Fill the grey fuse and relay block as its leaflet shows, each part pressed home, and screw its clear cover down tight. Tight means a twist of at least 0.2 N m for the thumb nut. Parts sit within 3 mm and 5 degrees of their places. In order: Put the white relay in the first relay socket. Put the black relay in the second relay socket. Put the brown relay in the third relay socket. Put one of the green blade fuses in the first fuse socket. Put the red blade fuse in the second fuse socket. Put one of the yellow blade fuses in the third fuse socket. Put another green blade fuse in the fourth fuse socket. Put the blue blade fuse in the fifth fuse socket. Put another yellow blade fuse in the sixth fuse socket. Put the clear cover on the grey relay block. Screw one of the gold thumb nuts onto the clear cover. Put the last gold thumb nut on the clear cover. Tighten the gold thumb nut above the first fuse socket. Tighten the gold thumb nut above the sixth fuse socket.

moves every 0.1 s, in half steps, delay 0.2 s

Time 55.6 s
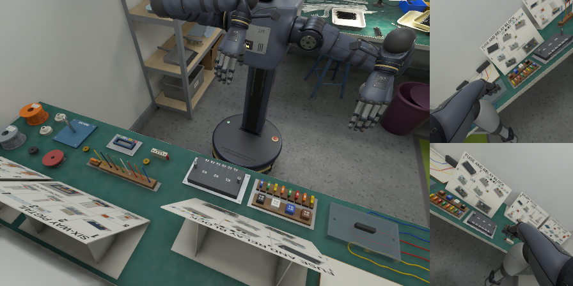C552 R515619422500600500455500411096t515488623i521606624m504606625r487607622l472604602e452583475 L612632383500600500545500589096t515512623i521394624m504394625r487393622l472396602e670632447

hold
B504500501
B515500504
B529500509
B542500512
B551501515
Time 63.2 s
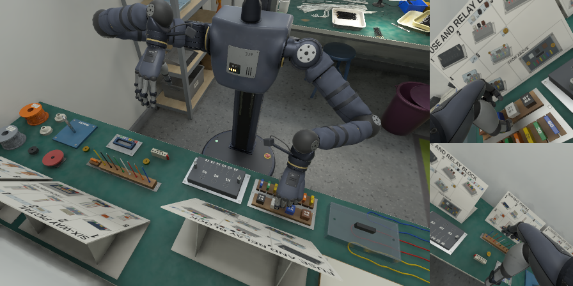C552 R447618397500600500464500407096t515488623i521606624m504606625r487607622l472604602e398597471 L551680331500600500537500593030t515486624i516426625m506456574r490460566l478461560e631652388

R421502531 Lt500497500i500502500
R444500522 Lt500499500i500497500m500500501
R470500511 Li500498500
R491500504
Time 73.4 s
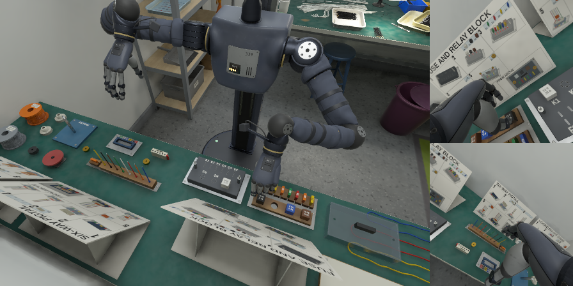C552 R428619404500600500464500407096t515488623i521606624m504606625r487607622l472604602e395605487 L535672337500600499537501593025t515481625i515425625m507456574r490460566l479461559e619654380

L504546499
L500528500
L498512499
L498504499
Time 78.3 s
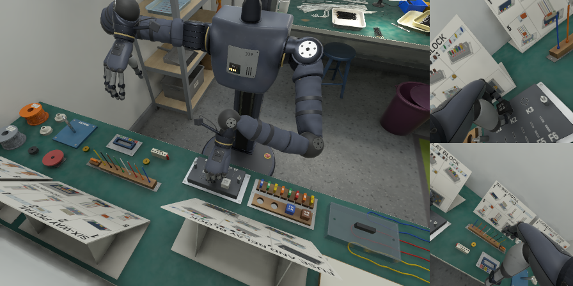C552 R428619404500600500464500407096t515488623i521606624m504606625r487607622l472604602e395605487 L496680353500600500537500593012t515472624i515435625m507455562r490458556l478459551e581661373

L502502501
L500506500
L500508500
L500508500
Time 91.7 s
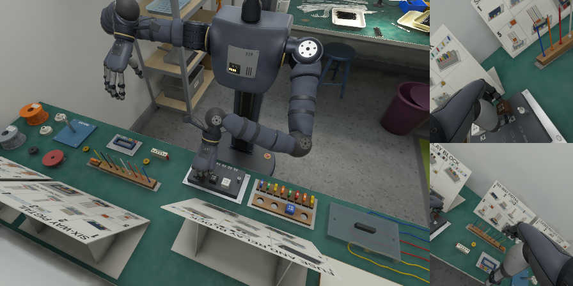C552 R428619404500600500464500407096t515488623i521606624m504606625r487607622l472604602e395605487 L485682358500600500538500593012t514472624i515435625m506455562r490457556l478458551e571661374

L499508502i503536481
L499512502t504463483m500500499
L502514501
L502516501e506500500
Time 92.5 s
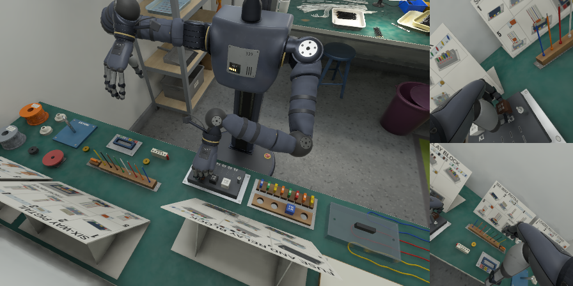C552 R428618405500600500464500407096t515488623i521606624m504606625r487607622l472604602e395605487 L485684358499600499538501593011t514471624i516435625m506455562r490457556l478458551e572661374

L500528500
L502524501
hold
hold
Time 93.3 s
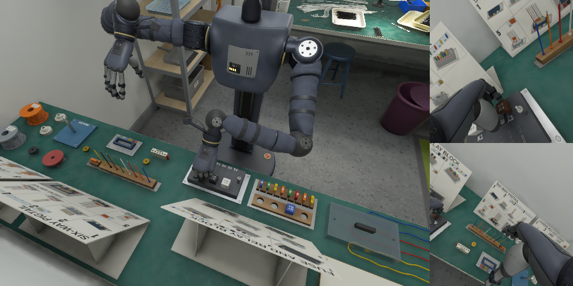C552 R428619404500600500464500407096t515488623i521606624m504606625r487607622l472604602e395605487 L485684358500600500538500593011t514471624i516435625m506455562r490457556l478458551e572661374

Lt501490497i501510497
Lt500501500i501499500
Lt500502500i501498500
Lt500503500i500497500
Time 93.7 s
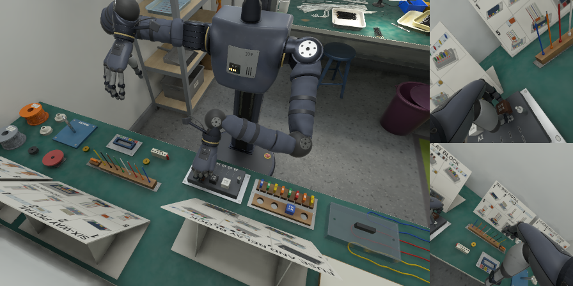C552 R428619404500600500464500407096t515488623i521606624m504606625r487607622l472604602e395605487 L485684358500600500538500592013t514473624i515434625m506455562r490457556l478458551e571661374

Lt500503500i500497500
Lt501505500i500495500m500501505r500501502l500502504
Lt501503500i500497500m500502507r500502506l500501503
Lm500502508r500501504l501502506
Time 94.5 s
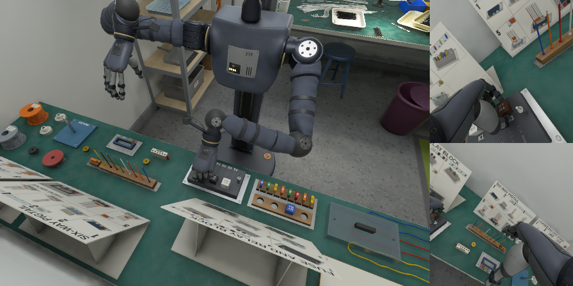C552 R428619404500600500464500407096t515488623i521606624m504606625r487607622l472604602e395605487 L485684358500600500538500593021t515478624i516428625m506457573r490459562l479461558e571661374

Lr500500502
Lr500500502
L502496501r500500502
L502474501
L502448499r500501501
L515436498r500501501
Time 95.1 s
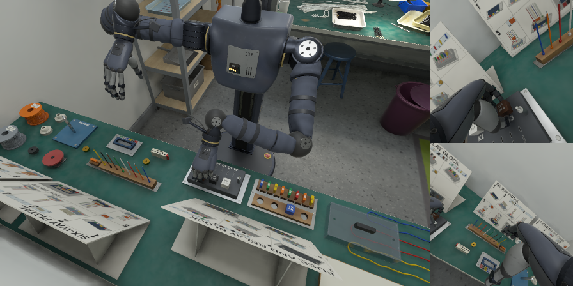C552 R428619404500600500464500407096t515488623i521606624m504606625r487607622l472604602e395605487 L485683358500600500538500593021t515478625i516428625m506457574r490459565l478461559e571660374

L536440495t500503500i499497500
L565462491e554486486
L589486487e581496493
L602498484i500499500e597502501
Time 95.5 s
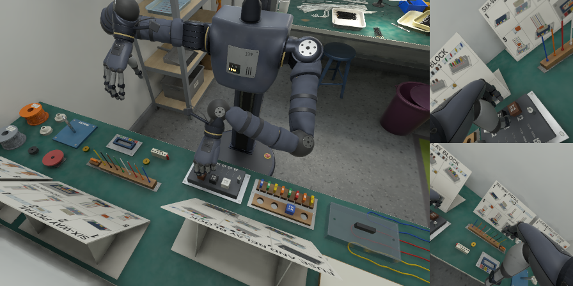C552 R428619404500600500464500407096t515488623i521606624m504606625r487607622l472604602e395605487 L493670357500600500538500592023t515480625i515426625m506457574r490460566l478461559e576656371

L604500485e603500509
L601500486e605496516
L601500486
L604502485501498498500
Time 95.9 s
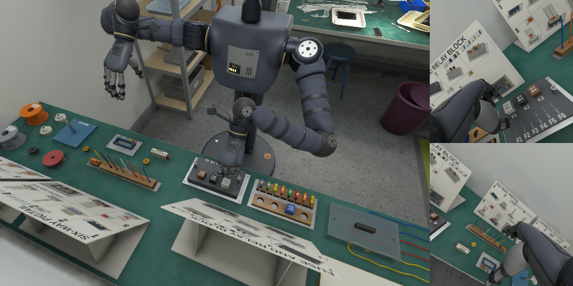C552 R428618404500600500464500407096t515488623i521606624m504606625r487607622l472604602e395605487 L512670354499600500538500593025t515481625i515425625m506457574r490460566l478461559e598656372

L604502485
L597504487
L586510488
L563532490
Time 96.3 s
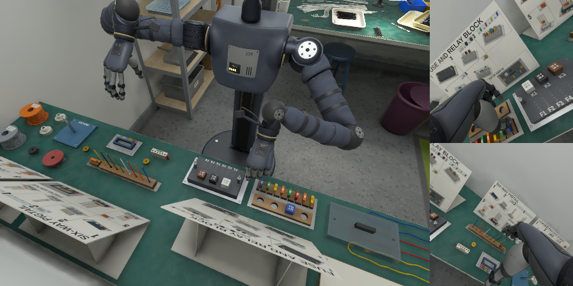C552 R428619404500600500464500407096t515488623i521606624m504606625r487607622l472604602e395605487 L535670351500600500537500593025t515481625i515425625m506457574r490460566l478461559e622652380

L537554493
L516560496
L504552499
L500534500
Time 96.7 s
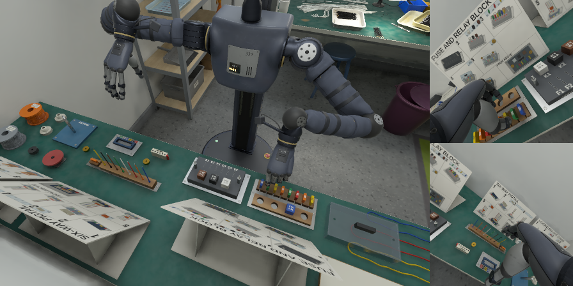C552 R428619404500600500464500407096t515488623i521606624m504606625r487607622l472604602e395605487 L547679349500600500537500593025t515481625i515425625m506457574r490460566l478461559e633651389

L500516500
hold
hold
hold
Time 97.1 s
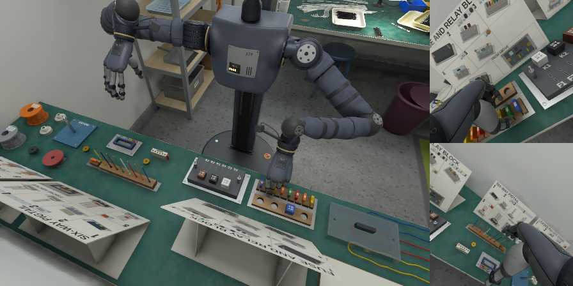C552 R428619404500600500464500407096t515488623i521606624m504606625r487607622l472604602e395605487 L547685349500600500537500593025t515481625i515425625m506457574r490460566l478461559e634652390

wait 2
L499512502
L499524504t500495500i500504500
L501524504t500494500
L501518502t500494500i500504500
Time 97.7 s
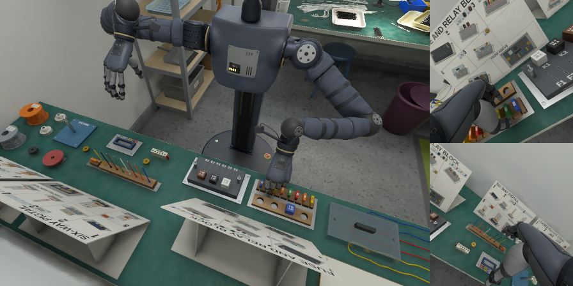C552 R428619404500600500464500407096t515488623i521606624m504606625r487607622l472604602e395605487 L547687349500600500537500593024t515480625i515426625m506457574r490460566l478461559e634653391

Lt500495500i500504500
Lt500495500i500504500
L500500500t500495500i500504500
Lt500499500i500501500
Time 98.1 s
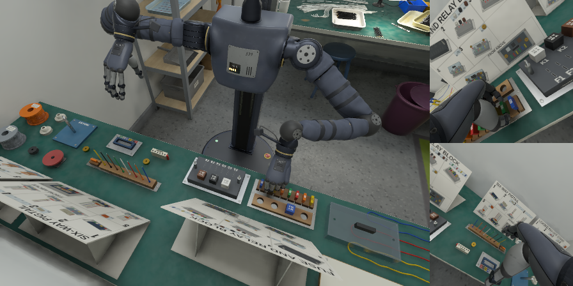C552 R428619404500600500464500407096t515488623i521606624m504606625r487607622l472604602e395605487 L547690350500600500537500593014t515473625i515431625m506457574r490460566l478461559e634654392

Lt501494498i501506498m500500499r500500499
Lt501488496i502513497m500500497r500500497l501500497
Lt501483494i502517495
Lm500500497r500500497
L500496500m500500497r500500497l501500497
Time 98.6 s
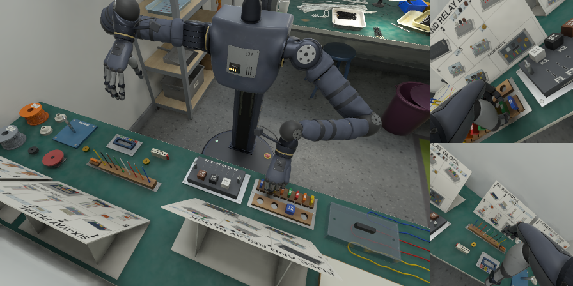C552 R428619404500600500464500407096t515488623i521606624m504606625r487607622l472604602e395605487 L547690349500600500537500593012t515471624i516432625m507457572r490460564l479461558e634654392

L500476500t502485496m500500497e503486490
L500454500m500500497r500500497
L500438500m500500497r500499497l500500498
L495432503
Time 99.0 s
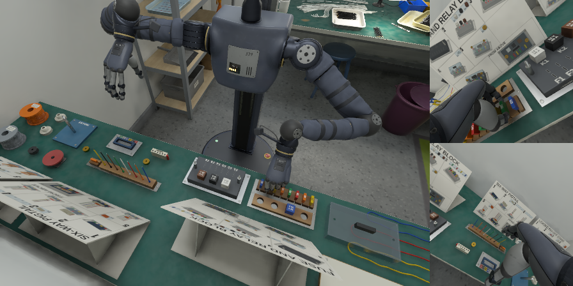C552 R428619404500600500464500407096t515488623i521606624m504606625r487607622l472604602e395605487 L547686349500600500537500593011t515471624i515432625m507457569r490460561l479461555e634652390

L475442508m500500497r500499498l500499498
L452458516
L431478525m500499498r500499498
L417494529
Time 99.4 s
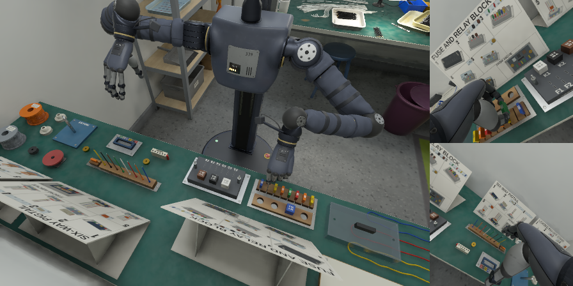C552 R428618404500600500464500407096t515488623i521606624m504606625r487607622l472604602e395605487 L543673351500600500537500593012t515471624i515432625m507457565r490459558l479460552e627651383

L413500530m500499498r499499499l500499499
L415502531
L428512528
L444526522r500499499l500499499e446516492
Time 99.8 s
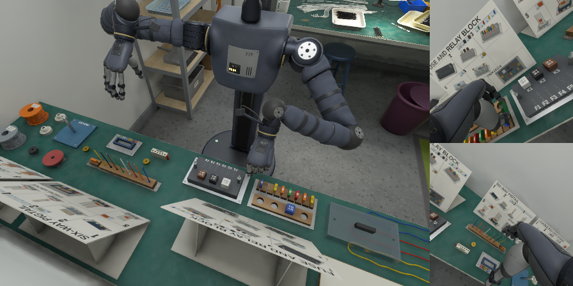C552 R428619404500600500464500407096t515488623i521606624m504606625r487607622l472604602e395605487 L523672358500600500537500593012t515471624i515432625m507455563r490458556l479459551e606657376

L468536512e477514502
L488538505
L498528501
L500514500
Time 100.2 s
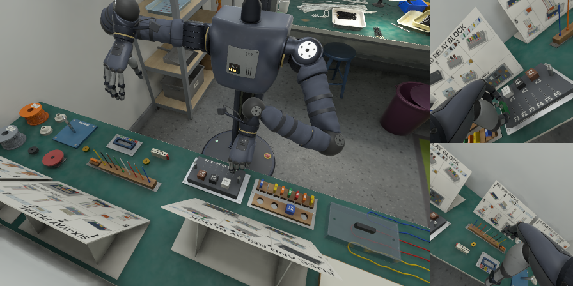C552 R428619404500600500464500407096t515488623i521606624m504606625r487607622l472604602e395605487 L515678361501600500537500593012t515471624i515432625m507455562r490457556l478458551e599661376

hold
hold
hold
L502500501
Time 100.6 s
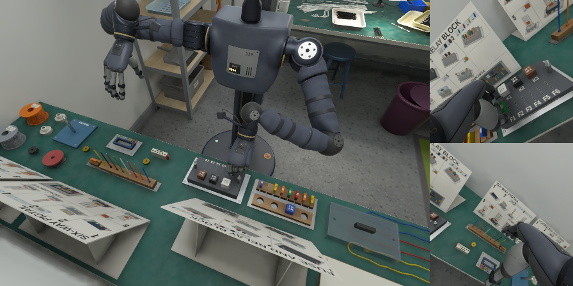C552 R428619404500600500464500407096t515488623i521606624m504606625r487607622l472604602e395605487 L515681361500600500537500593012t515471624i515432625m507455562r490457556l478458550e599662376

hold
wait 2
L501502502
L501506502
L501508502t501484496
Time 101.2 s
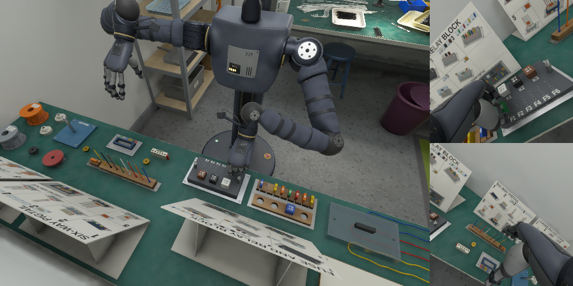C552 R428619404500600500464500407096t515488623i521606624m504606625r487607622l472604602e395605487 L515681361500600500537500593012t515471624i515432625m507455562r490457556l478458550e600662376

L500508500
L500508500
L500510500
hold
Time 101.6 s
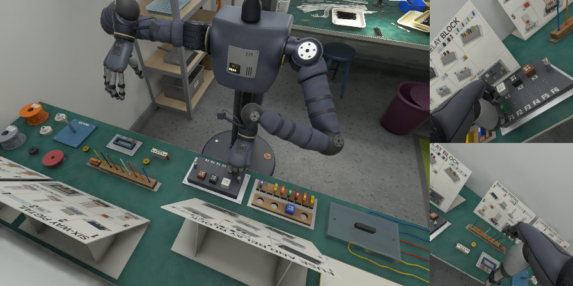C552 R428619404500600500464500407096t515488623i521606624m504606625r487607622l472604602e395605487 L515682361500600500537500593012t515471624i515432625m507455562r490457556l478458550e600663377

hold
hold
Lt502474490i504525491m500500501r500500501l500500501
L502506501t504463483i507536484
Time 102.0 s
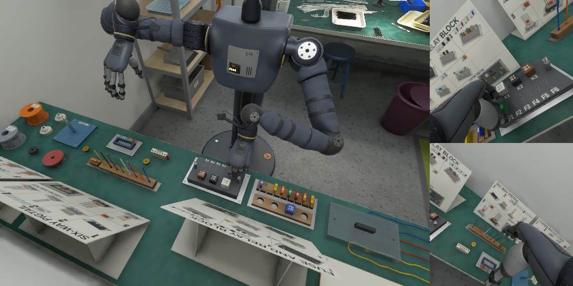C552 R428619404500600500464500407096t515488623i521606624m504606625r487607622l472604602e395605487 L515683361500600500537500593012t515471624i515433625m507455562r490457556l478458550e600663377

L502508501i507536483
L500510500t504463482i507537482r500499500
L500512500m500500499
L500514500
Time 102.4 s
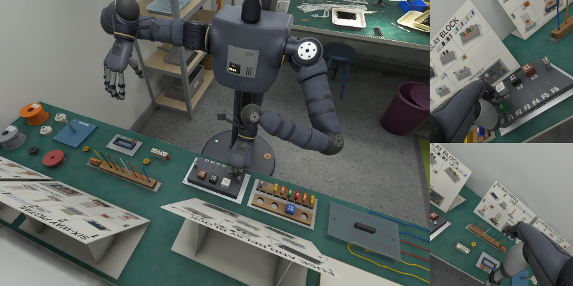C552 R428619404500600500464500407096t515488623i521606624m504606625r487607622l472604602e395605487 L515683361500600500537500593011t515470624i515433625m507455563r490457557l478458551e600663377

L502516499
L502518499
L501522498
L501524498
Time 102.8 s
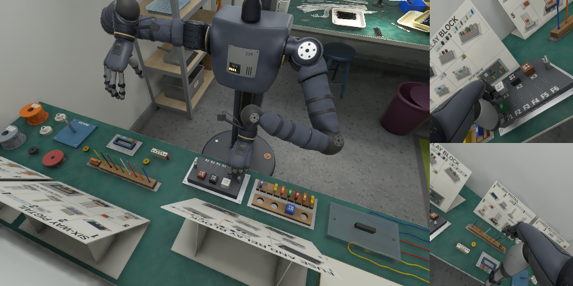C552 R428618405500600500464500407096t515488623i521606624m504606625r487607622l472604602e395605487 L515684361500600499537501593010t515469623i515433625m507455562r490457556l478458551e601663378

L502524499
L502520499
hold
Lt505463482i506537483r500500499l501500499
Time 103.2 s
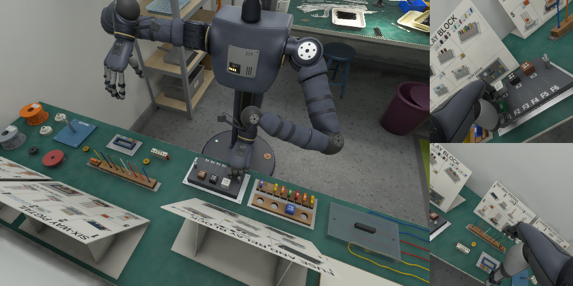C552 R428618405500600500464500407096t515488623i521606624m504606625r487607622l472604602e395605487 L515685361499600499537501593011t514470624i515433624m507455562r490457556l478458551e601664378

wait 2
L500508500
L500500500
L501498498
Lt503471489i504529489
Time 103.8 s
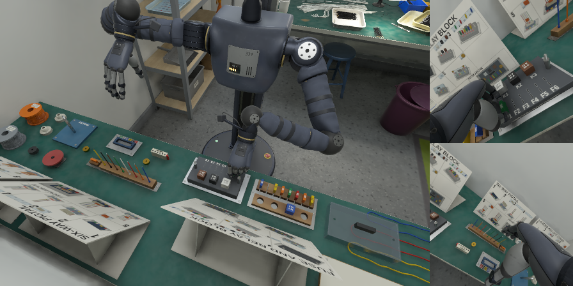C552 R428619404500600500464500407096t515488623i521606624m504606625r487607622l472604602e395605487 L515685361500600500537500593011t515470623i516433625m507455562r490457556l478458551e601664378

Lt501490497i501510497
L500500500t500501500i500499500
Lt499502500i499498500
Lt500502500i500497500
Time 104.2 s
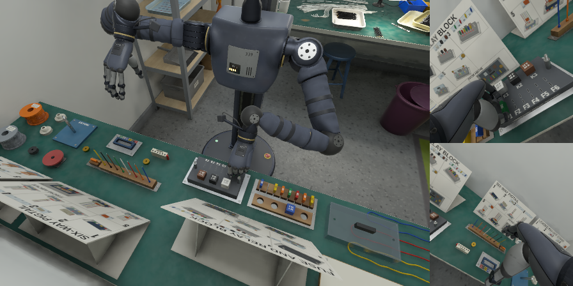C552 R428618404500600500464500407096t515488623i521606624m504606625r487607622l472604602e395605487 L515685361500600500537500593013t515471624i516432625m507455562r490457556l478458551e601664378

Lt500502499
Li500498500
Lt500503500i500499500m500500501r500501501l500500501
Lt500504501i500501500m500501506r500502504l500502503
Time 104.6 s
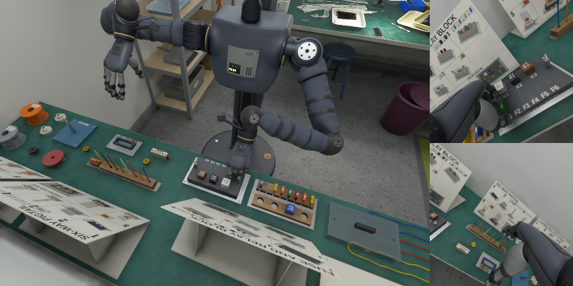C552 R428618404500600500464500407096t515488623i521606624m504606625r487607622l472604602e395605487 L515685361500600500537500593017t515474623i516428625m507455562r490457556l478458551e601664378

Li499501500m500500507l501503504
Lm500500507r500502507l500501504
Lm500500506l500501503
Lr500500504
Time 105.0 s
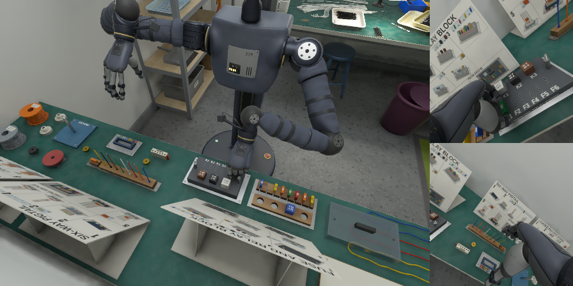C552 R428619404500600500464500407096t515488623i521606624m504606625r487607622l472604602e395605487 L515685361500600500537500593020t515477624i515429625m507456569r490459560l479461554e601664378

L500496500r500500502l500500502
L500476500r500500503l501500502
L502452499
L514438495l500500502
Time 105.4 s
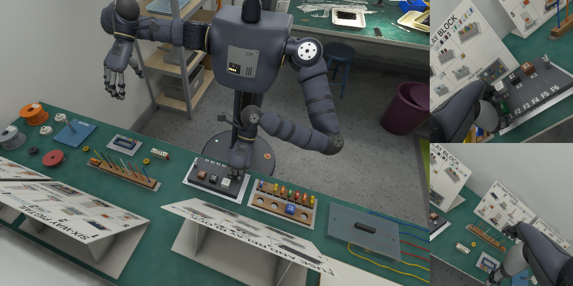C552 R428619404500600500464500407096t515488623i521606624m504606625r487607622l472604602e395605487 L516681361500600500537500593020t515478624i515429625m507456573r490460565l479461558e600663377

L528440489t500504500i500496500m499500501l500500502e515466483
L554460477
L577484469t500503500
L590498466
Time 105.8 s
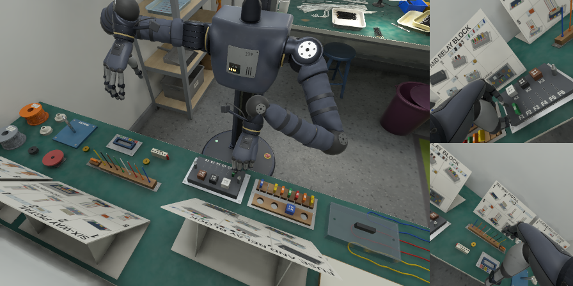C552 R428619404500600500464500407096t515488623i521606624m504606625r487607622l472604602e395605487 L522671359500600500537500593024t515480624i515426625m506456574r490460566l479461560e604657375

L594500465
L595500463
L593500463
L593500463
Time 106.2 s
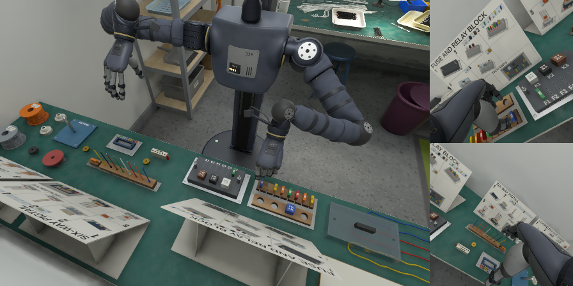C552 R428619404500600500464500407096t515488623i521606624m504606625r487607622l472604602e395605487 L542671351500600500537500593025t515481624i515425625m506456574r490460566l479461560e627651383

L593500463
L588504466
L579510469
L558532476
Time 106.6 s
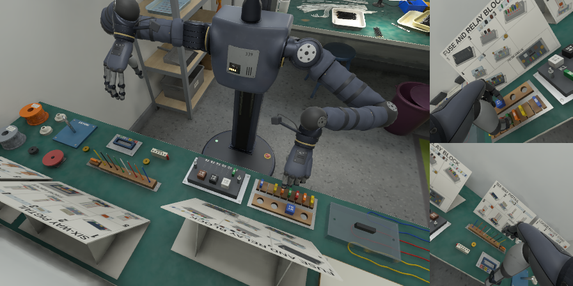C552 R428619404500600500464500407096t515488623i521606624m504606625r487607622l472604602e395605487 L564671342500600500537500593025t515481624i515425625m506456574r490460566l479461560e645639395

L535552485
L516558494
L504548499
L500530500
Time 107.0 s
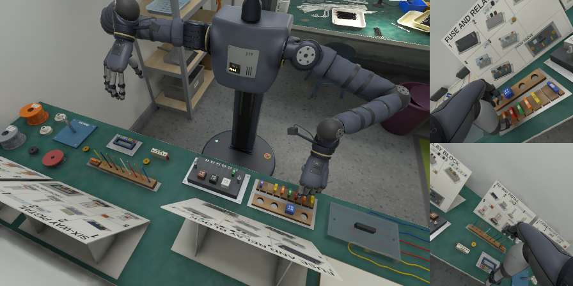C552 R428619404500600500464500407096t515488623i521606624m504606625r487607622l472604602e395605487 L571680339500600500537500593025t515481624i515425625m506456574r490460566l479461560e651633402

L500514500
L500504500
hold
hold
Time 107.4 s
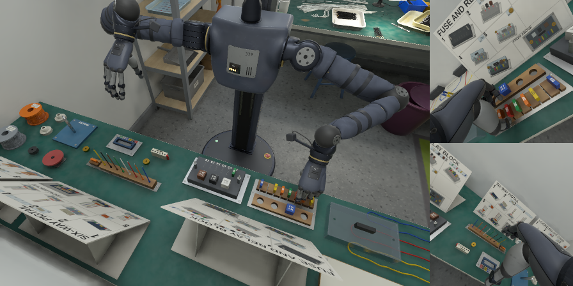C552 R428619404500600500464500407096t515488623i521606624m504606625r487607622l472604602e395605487 L571685339500600500537500593025t515481624i515425625m506456574r490460566l479461560e651635402

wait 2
L499512502
L499526504t500495500i500503500
L499526504500502500500i500504500
L500518500t500495500
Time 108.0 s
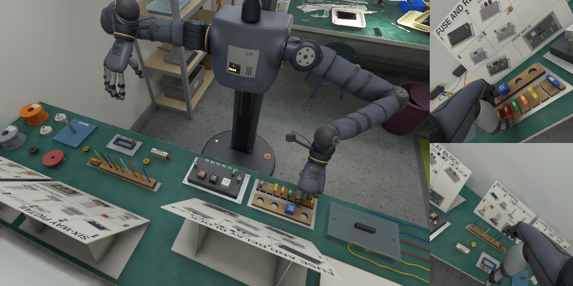C552 R428619404500600500464500407096t515488623i521606624m504606625r487607622l472604602e395605487 L571688340500600500537500593023t515479624i515426625m506456574r490460566l479461560e651635402

L500510500t500496500i500504500
Lt500496500i500504500
hold
Lt500496500i500504500
